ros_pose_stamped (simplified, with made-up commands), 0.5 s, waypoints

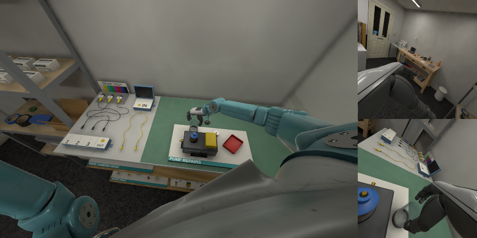R 501 -346 921, -1 0 -100, 90 43 0, 61, tips 15 9 125, 21 85 125, 4 84 125. L 409 408 1358, 79 38 -48, 43 -90 0, 96, tips 15 12 123, 21 -106 124, 4 -106 125. Base. Head -26 51. Camera 88 -34 1573, 57 -28 -78, -44 -90 0
right_pose: {position: {x: 0.5009, y: -0.3455, z: 0.9209}, orientation: {x: -0.534, y: -0.845, z: 0.000, w: 0.003}}
right_gripper: {position: 0.0605}
right_thumb: {thumb_x: 0.0149, thumb_y: 0.0091, thumb_z: 0.1245}
right_index: {index_x: 0.0212, index_y: 0.0848, index_z: 0.1255}
right_middle: {middle_x: 0.0041, middle_y: 0.0844, middle_z: 0.1253}
left_pose: {position: {x: 0.4091, y: 0.4085, z: 1.3576}, orientation: {x: -0.840, y: -0.191, z: -0.495, w: 0.111}}
left_gripper: {position: 0.0960}
left_thumb: {thumb_x: 0.0151, thumb_y: 0.0120, thumb_z: 0.1231}
left_index: {index_x: 0.0212, index_y: -0.1056, index_z: 0.1243}
left_middle: {middle_x: 0.0041, middle_y: -0.1062, middle_z: 0.1253}
base: {forward: 0.0000, left: 0.0000, turn_left: 0.000}
head: {pan: -0.455, tilt: 0.887}

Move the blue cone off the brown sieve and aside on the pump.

right_pose: {position: {x: 0.4303, y: -0.2988, z: 0.9821}, orientation: {x: -0.697, y: -0.717, z: 0.002, w: 0.004}}
right_gripper: {position: 0.0332}
right_thumb: {thumb_x: 0.0150, thumb_y: 0.0244, thumb_z: 0.1246}
right_index: {index_x: 0.0212, index_y: 0.0688, index_z: 0.1256}
right_middle: {middle_x: 0.0041, middle_y: 0.0715, middle_z: 0.1254}
left_pose: {position: {x: 0.4085, y: 0.4082, z: 1.3573}, orientation: {x: -0.840, y: -0.191, z: -0.495, w: 0.111}}
base: {forward: 0.0000, left: 0.0001, turn_left: 0.000}
